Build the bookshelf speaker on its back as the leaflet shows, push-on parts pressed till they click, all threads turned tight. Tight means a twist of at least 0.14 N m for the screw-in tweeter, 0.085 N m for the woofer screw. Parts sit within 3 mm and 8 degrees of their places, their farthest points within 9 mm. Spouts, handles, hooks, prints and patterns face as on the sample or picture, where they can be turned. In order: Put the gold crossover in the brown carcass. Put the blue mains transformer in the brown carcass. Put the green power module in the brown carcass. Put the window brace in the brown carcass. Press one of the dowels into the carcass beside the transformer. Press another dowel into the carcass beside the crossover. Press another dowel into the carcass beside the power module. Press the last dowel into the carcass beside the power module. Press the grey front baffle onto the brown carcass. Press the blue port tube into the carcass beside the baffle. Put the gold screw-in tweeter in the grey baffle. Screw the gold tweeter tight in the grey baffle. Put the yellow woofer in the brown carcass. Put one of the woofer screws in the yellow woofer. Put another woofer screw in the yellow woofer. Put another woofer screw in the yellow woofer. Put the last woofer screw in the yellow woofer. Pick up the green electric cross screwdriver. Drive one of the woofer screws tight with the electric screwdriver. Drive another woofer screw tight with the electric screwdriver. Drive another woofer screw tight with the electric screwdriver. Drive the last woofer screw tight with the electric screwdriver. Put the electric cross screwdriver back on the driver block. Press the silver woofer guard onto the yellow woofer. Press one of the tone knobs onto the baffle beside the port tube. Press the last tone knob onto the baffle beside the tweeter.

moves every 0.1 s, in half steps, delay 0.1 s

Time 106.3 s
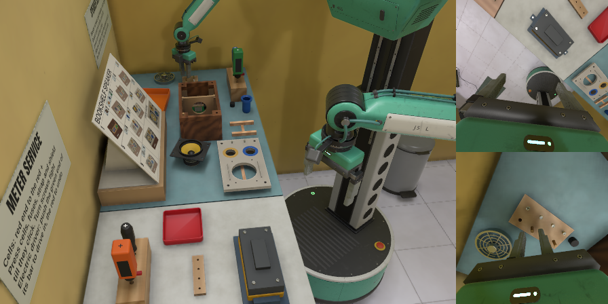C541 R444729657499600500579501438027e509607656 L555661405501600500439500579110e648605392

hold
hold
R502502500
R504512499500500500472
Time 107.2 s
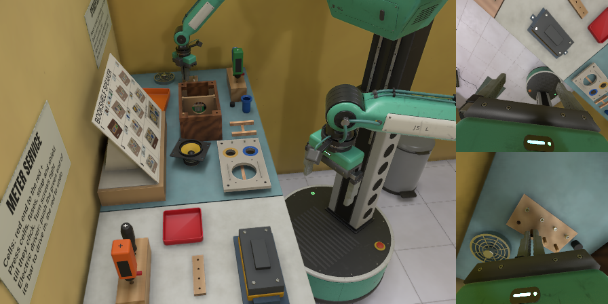C541 R444734656499600500578501438006e509611653 L555661405501600500439500579110e648605392

R502456500
R502426500
R505406497
R509404484
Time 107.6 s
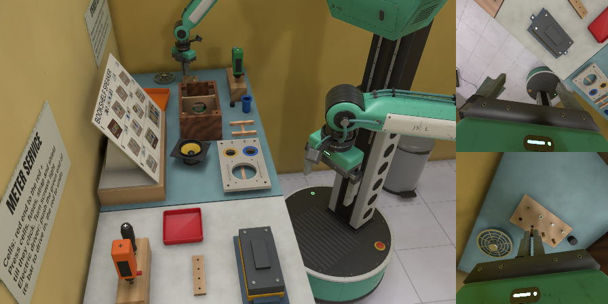C541 R444725657499600501579501438006e509602658 L555661405501600500439500579110e648605392

R515416468
R524432441
R533446417
R540464403
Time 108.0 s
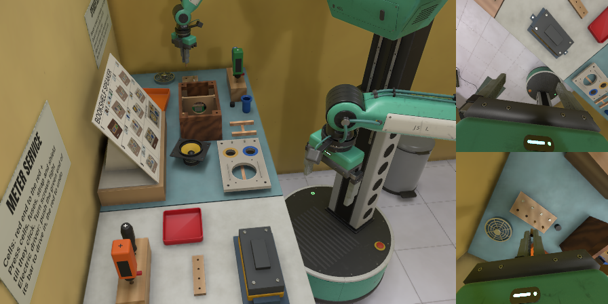C541 R447707649499600501579501438006e506581662 L555661405501600500439500579110e648605392

R543478396
R544488392
R543490390
R543492390
